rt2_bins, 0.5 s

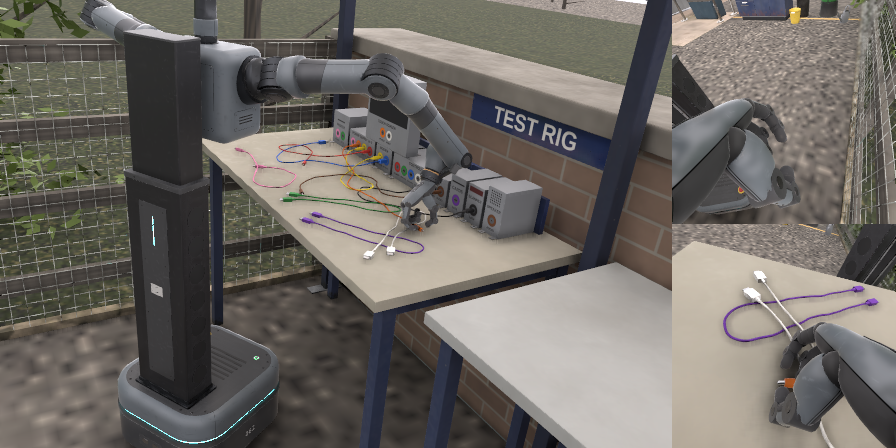R 257 -609 849, -11 -38 -92, -72 67 -19, 13, tips 17 26 107, 26 66 109, 6 44 75, -13 41 67. L 281 438 992, 5 47 -88, 97 18 15, 18, tips 17 -22 108, 26 -71 109, 6 -44 74, -13 -41 66. Base. Camera -1252 -1207 1568, 79 46 -41, 53 -85 7

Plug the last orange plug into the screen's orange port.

0 128 127 124 128 126 128 222 128 128 128 128 128 128 128 128 128 128 128 128 128 128 128 128 128 128 206 128 128 128 128 128 128 128 128 128 128 128 128 128 128 128
